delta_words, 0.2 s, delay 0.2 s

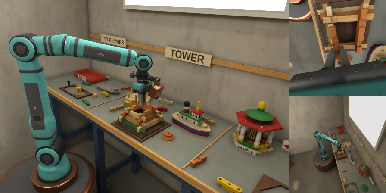R 3 477 1016, 0 100 0, 57 0 82, 15. Base. Camera 636, 1 40 92, 100 -4 0

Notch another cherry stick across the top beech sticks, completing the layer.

R left 27 down 5 away 19 cw 9 close 15
